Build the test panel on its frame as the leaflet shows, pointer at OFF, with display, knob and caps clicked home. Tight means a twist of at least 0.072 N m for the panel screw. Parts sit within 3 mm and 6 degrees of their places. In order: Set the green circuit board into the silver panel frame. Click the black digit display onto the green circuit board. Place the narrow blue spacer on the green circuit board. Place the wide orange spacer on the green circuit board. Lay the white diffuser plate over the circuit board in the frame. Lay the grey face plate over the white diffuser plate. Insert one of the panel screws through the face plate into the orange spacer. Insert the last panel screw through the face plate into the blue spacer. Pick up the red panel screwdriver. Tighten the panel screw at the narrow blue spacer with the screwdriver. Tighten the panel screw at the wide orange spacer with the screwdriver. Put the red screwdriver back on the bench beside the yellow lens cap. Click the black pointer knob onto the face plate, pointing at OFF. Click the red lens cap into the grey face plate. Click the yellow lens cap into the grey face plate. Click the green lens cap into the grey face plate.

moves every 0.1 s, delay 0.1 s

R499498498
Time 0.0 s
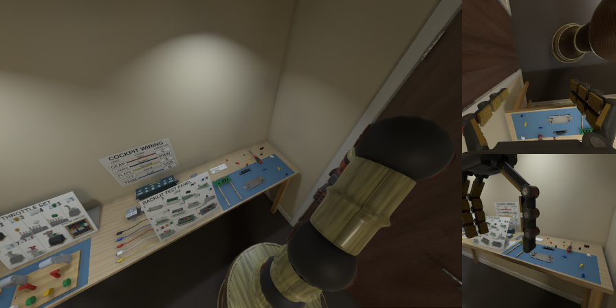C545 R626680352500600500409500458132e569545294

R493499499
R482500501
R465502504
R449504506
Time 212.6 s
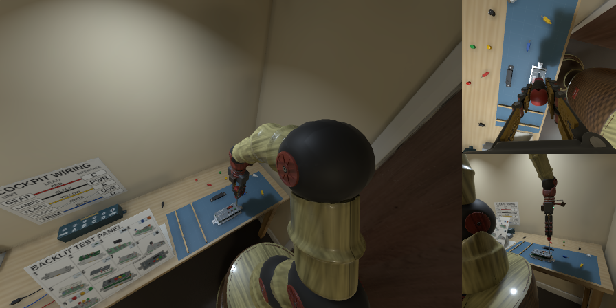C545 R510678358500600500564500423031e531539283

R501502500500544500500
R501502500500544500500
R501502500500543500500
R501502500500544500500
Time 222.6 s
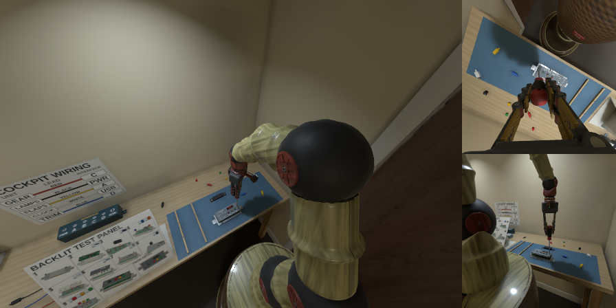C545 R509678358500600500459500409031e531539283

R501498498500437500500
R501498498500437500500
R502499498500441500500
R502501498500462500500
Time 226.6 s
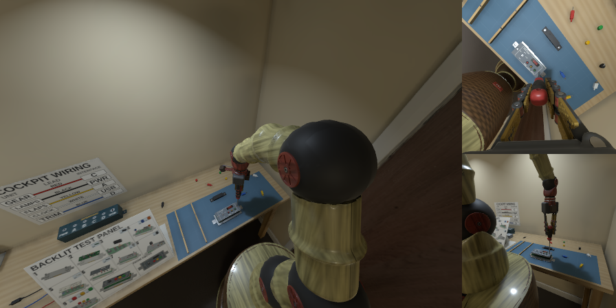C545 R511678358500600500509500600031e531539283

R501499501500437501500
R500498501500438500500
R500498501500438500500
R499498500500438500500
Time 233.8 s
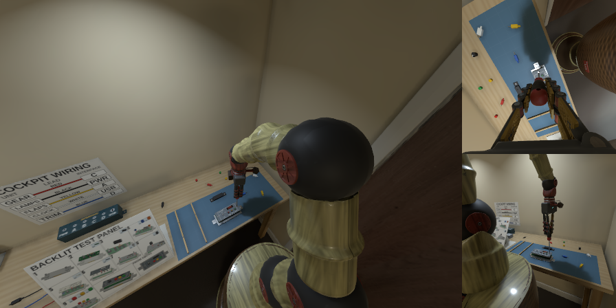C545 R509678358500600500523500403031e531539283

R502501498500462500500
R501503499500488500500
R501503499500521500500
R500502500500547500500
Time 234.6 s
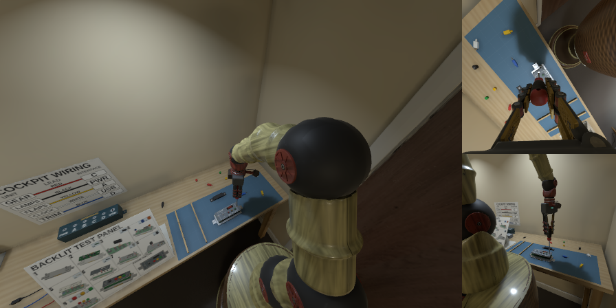C545 R509679358500600500482500402031e531539284

R502501500500565501500
R502501500500565501500
R502501500500565500500
R502501500500565500500
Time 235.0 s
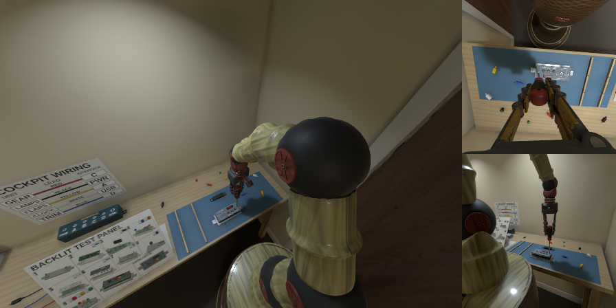C545 R510679359500600500413500451031e531539285

R503501499500565500500
R503501499500566501500
R503501498500566501500
R503501498500565500500
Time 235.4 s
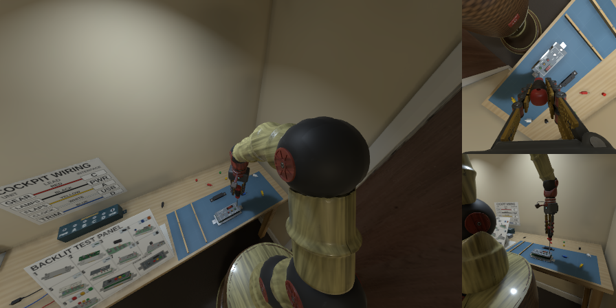C545 R510679359500600500407500537031e531539285

R502501497500565500500
R502501497500565500500
R502501497500565500500
R501501497500565500500
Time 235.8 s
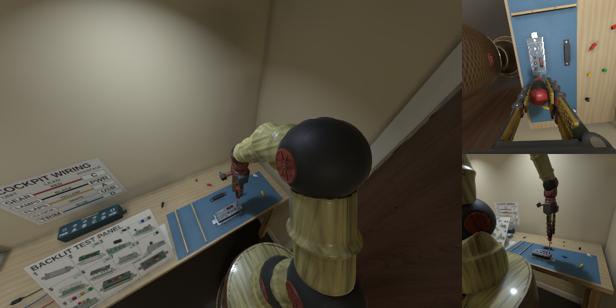C545 R511679359500600500470500595031e531539284

R501501497500565500500
R501501497500565500500
R501501497500566500500
R500501498500562500500
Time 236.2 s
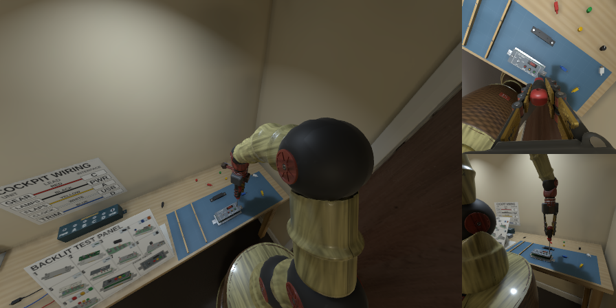C545 R511679358500600500555500584031e531539284

R500501498500541500500
hold
hold
hold
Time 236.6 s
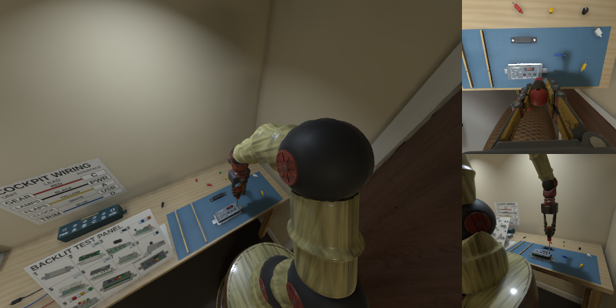C545 R510679358500600500587500550031e531539284

R502498499500494500500
R502496499500485500500
R502496499500466500500
R502497500500449500500
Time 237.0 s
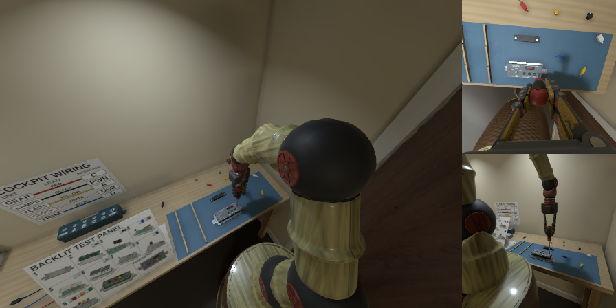C545 R511678358500600500579500561031e531539283

R502498501500440500500
R501498501500438500500
R501498501500438500500
R501499501500437500500
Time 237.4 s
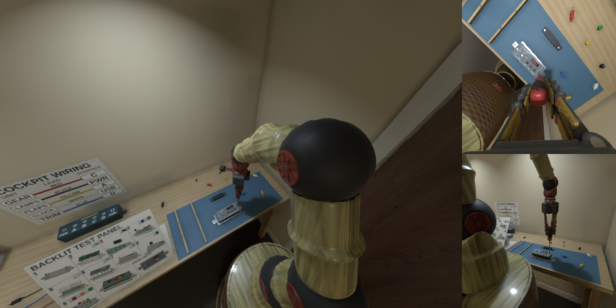C545 R511678358500600500509500600031e531539283

R501499501500438500500
R500499500500438500500
R499498500500438500500
R499498500500437500500
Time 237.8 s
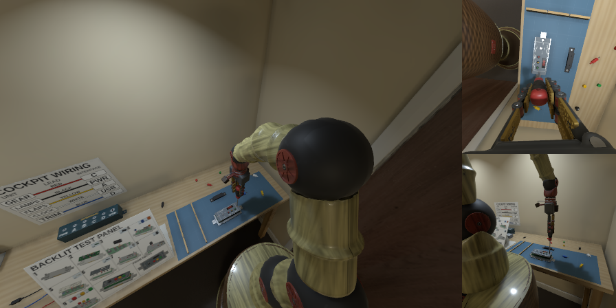C545 R511678359500600500430500572031e531539284

R499498500500437500500
R500499499500437500500
R500499499500438500500
R499498499500438500500
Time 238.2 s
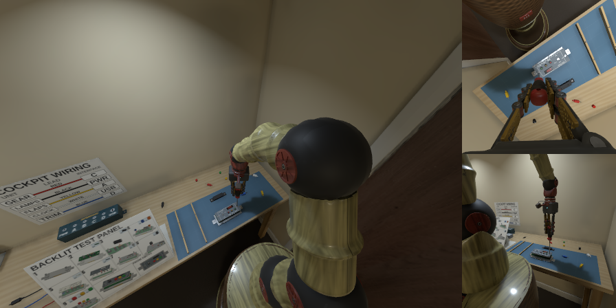C545 R510678359500600500400500493031e531539284

R499498499500438500500
R500498498500437500500
R500499497500437501500
R500498497500437500500
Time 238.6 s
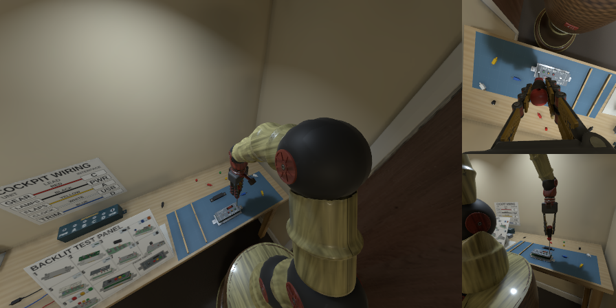C545 R510678358500600500441500419031e531539284

R501498498500438500500
R501498498500438500500
R502499498500438501500
R502499498500441500500
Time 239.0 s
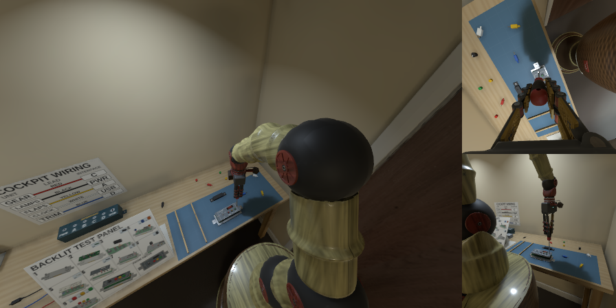C545 R509678358500600500522500403031e531539283

R502501498500461500500
R501503499500488500500
R500503499500522500500
R500501499500547500500
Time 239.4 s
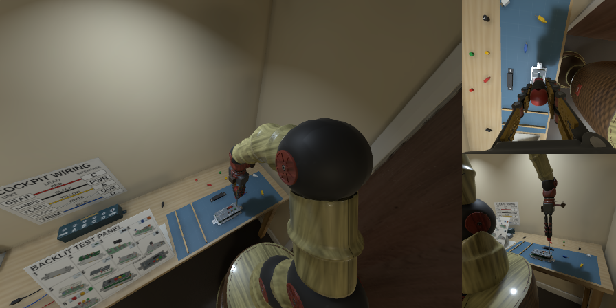C545 R510679358500600500559500420031e531539284

R500501500500561500500
R501501501500565501500
R502501501499565501500
R502501501500565501500
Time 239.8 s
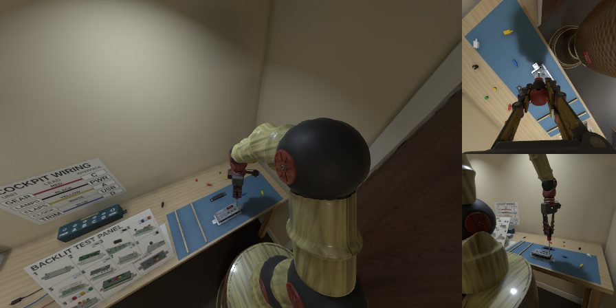C545 R509679359500600500482500402031e531539284

R502501500500565500500
R502501500500566500500
R502501500500565500500
R503501499500565500500
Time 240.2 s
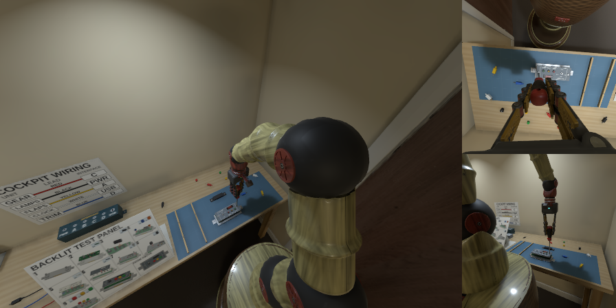C545 R510679359500600500412500452031e531539285

R503501499500565500500
R503501499500566500500
R503501498500565500500
R503501498500565500500
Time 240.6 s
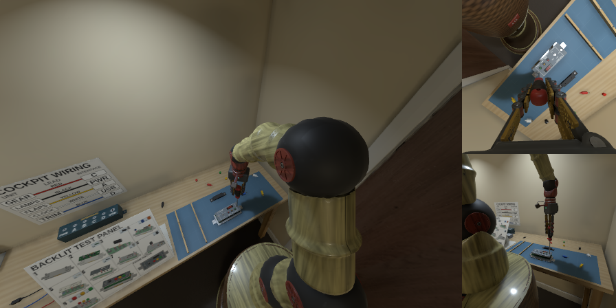C545 R510679359500600500407500537031e531539285

R503501497500565500500
R502501497500566500500
R502501497500565500500
R501501497500565500500
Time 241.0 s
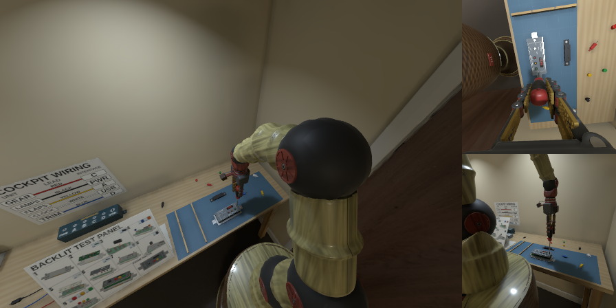C545 R511679359500600500470500596031e531539284

R501501497500565500500
R501501497500565500500
R501501498500565500500
R500501498500562500500
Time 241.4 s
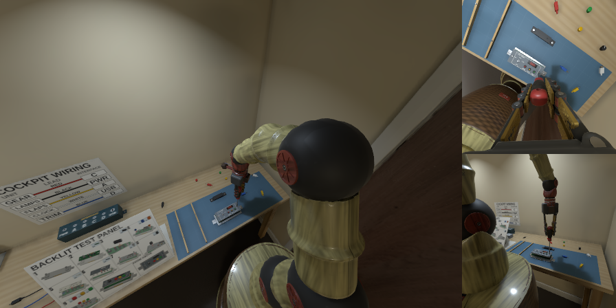C545 R511679358500600500555500584031e531539284

R500501498500541500500
R501501498500518500500
Re498498508
hold
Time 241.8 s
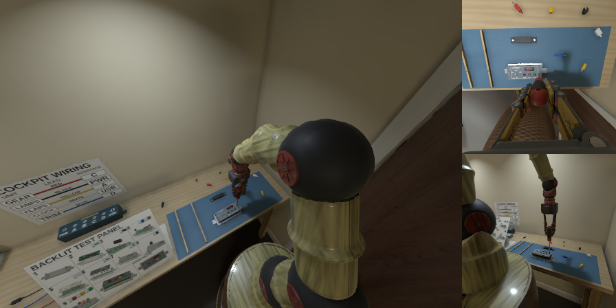C545 R511679358500600501587500550031e531539283

hold
hold
R501498499500494500500
R502496499500484500500
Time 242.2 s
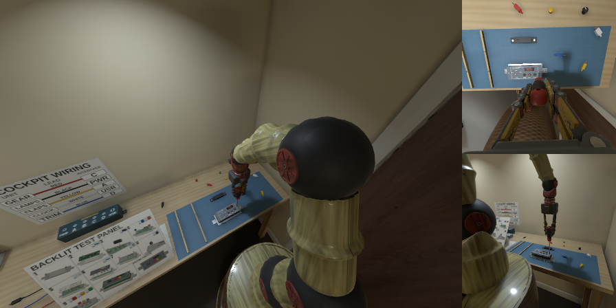C545 R511679358500600501587500550031e531539284

R502496500500465500500
R502497500499449500500
R501498501500440500500
R501498501500438500500
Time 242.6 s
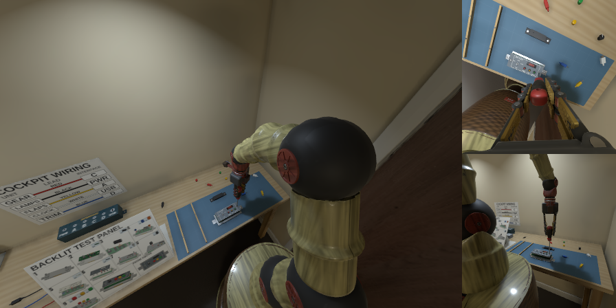C545 R511678358500600500549500587031e531538283

R501498501500438500500
R501498501500438500500
R500498501500438501500
R500499501500437501500
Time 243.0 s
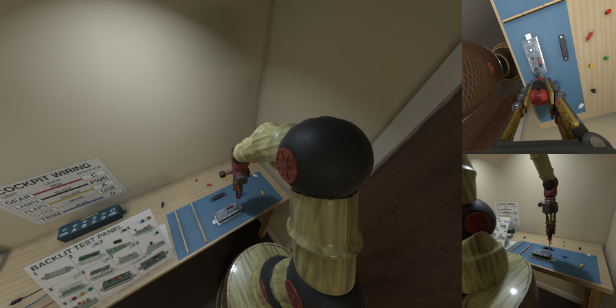C545 R511678358500600500466500594031e531539284

R500499501500437500500
R500499500501438500500
R499498499500438500500
R499498499500438500500
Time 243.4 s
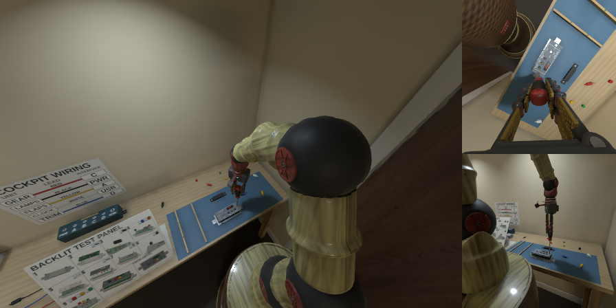C545 R510679359500600500407500536031e531539284

R499498499500437500500
R500498499500437500500
R500498498500437500500
R500498498500438501500
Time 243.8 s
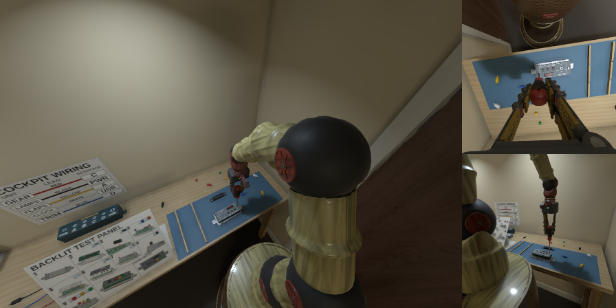C545 R510678359500600500412500452031e531539284

R500499498500438501500
R500499498500438500500
R501499497501437500500
R501498497500437500500
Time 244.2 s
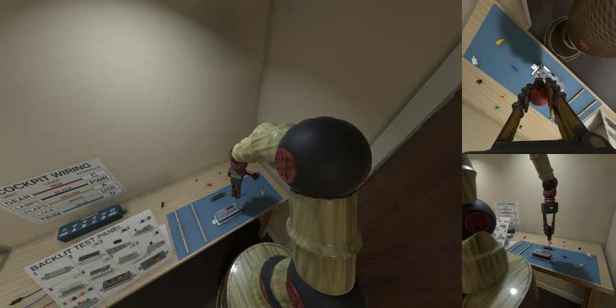C545 R509678358500600500480500402031e531539284

R502498497500438500500
R501499498500442500500
R501501499500461500500
R501503499500487500500
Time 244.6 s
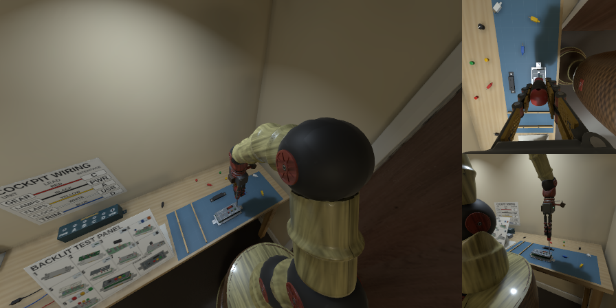C545 R510679358500600500558500418031e531539283

R501503500500522500500
R501502500500548500500
R501501500499562500500
R501501500499565500500
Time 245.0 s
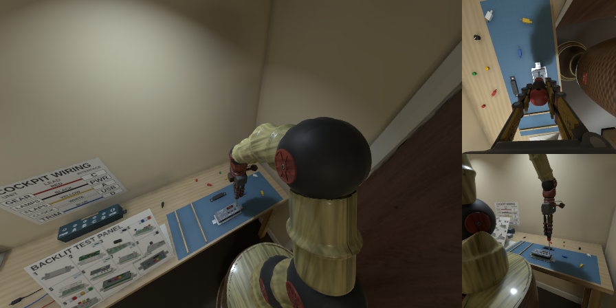C545 R509679358500600501526500403031e531539284

R501501500499565500500
R502501500500565500500
R502501500500565500500
R502501500500565501500
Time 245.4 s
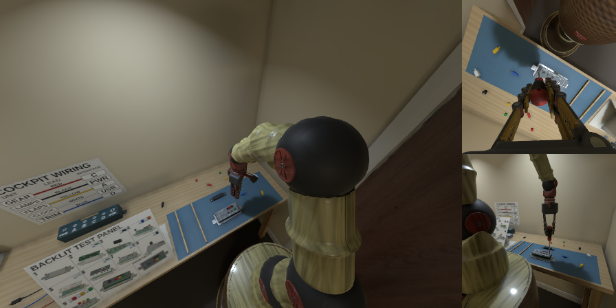C545 R509679359500600500442500419031e530539285

R503501500500565500500
R503501499500566500500
R503501499500566500500
R503501498500565500500
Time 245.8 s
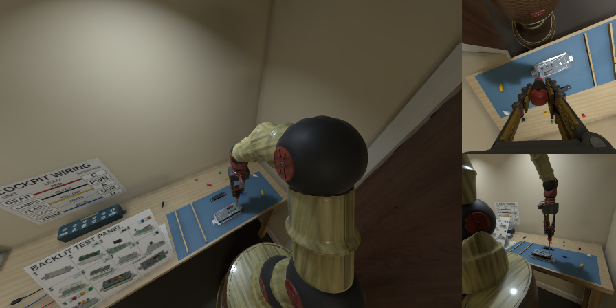C545 R510679359500600500400500494031e530539285

R503501498500565500500
R503501498500565500500
R502501498500566500500
R502501497500566500500
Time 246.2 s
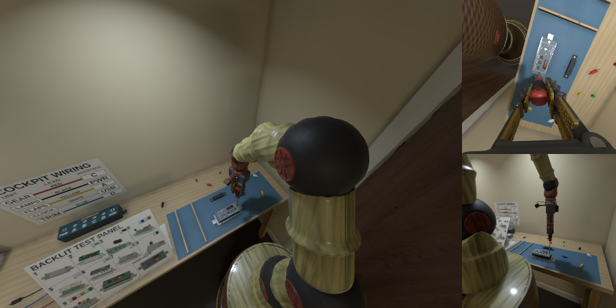C545 R511679359500600500432500573031e531539285

R502501497500565500500
R502501497500565500500
R501501497500566500500
R501501497500566500500
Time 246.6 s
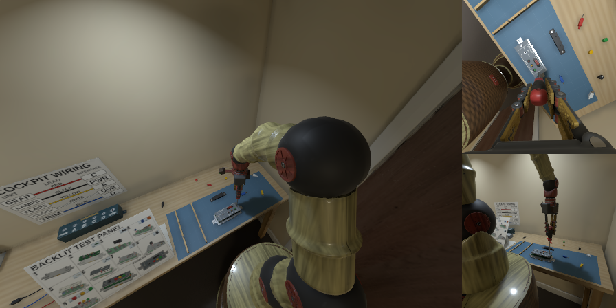C545 R511679359500600500513500599031e531539285

R500501497500566500500
R500501497500561500500
R500501498500541500500
R501501498500518500500
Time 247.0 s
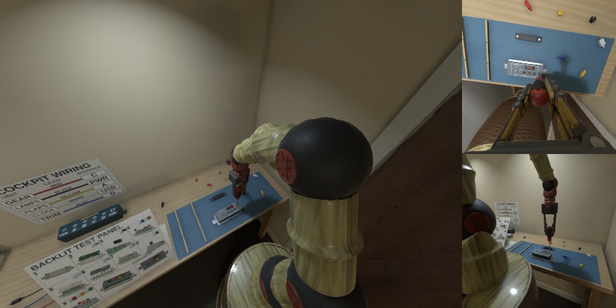C545 R511679358500600500583500556031e531539284

hold
hold
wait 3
R501494499500496500500
R501486501500489500500
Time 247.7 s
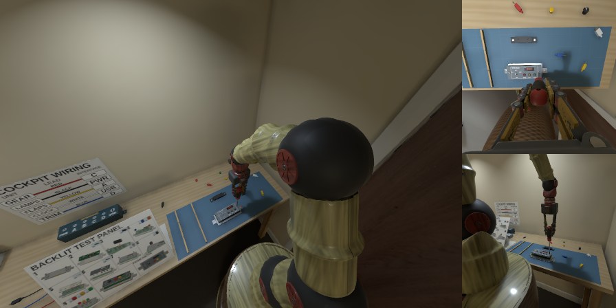C545 R511679358500600500586500550031e531539284

R500477510501479501500
R498476521503471501500
R496485533506461501500
R495495540507454501500
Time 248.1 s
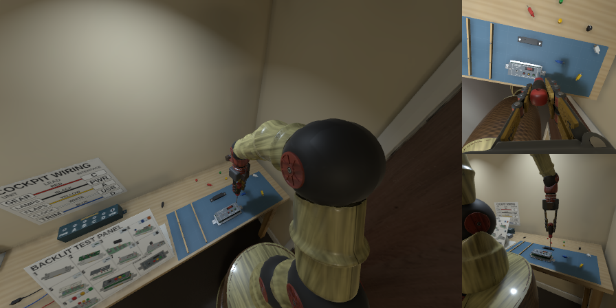C545 R510672362499600502571499571031e532538282

R495500543508450501500
R495500543509449500500
R496500543511449498500
R496499542512449497500
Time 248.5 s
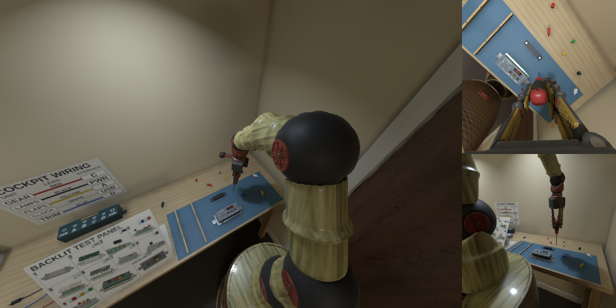C545 R508672378494599510512491599031e531540290

R495499542512449496500
R494499543512449495500
R494501543513450494500
R495500543514450493500
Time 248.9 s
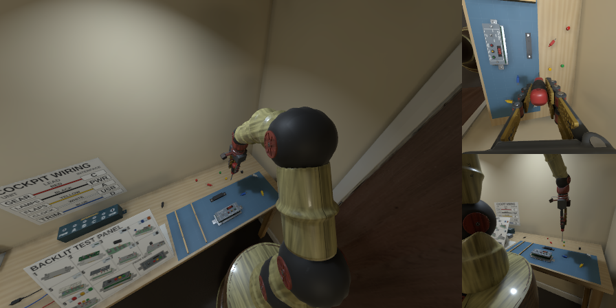C545 R506672395490598519445479580031e530543299

R495500542515451491500
R495498543515451490500
R495499542516452489500
R494500542516453489500
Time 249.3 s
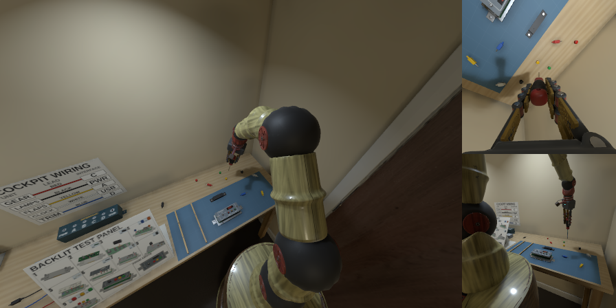C545 R503673413485595528405479522031e529548308

R495506538515457488500
R496513533513463489500
R498522520509476493500
R499527508505489497500
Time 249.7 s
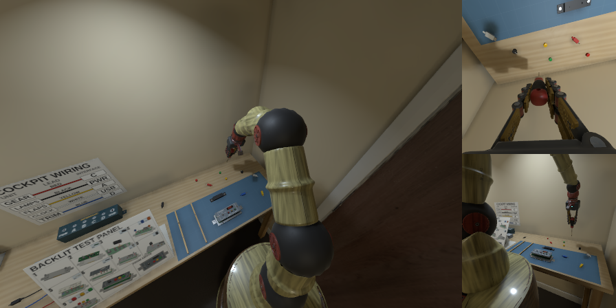C545 R501676428481592535408495462031e528554317

R500530500
R500528498
R500524498501500500500
R501517499
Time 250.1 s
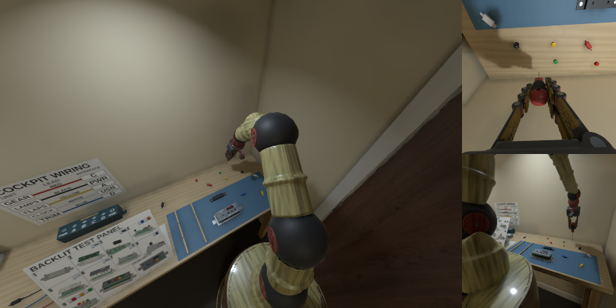C545 R501688431480591537412500453031e528560323

R501509498
hold
R500498498
hold
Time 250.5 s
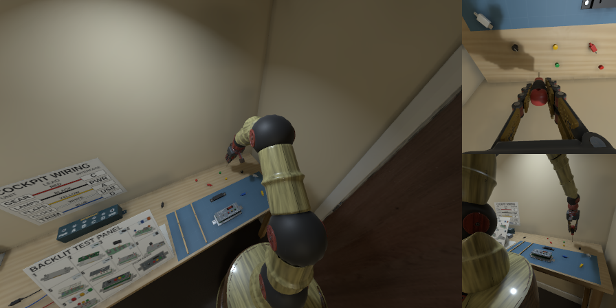C545 R501693431480591538412500453031e527563325

hold
hold
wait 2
R500497498
hold
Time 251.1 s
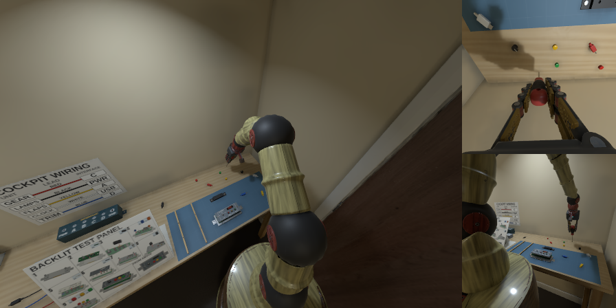C545 R501693431480591537412500453031e527563325

R499498499500499500500
hold
hold
R501500498e500508501
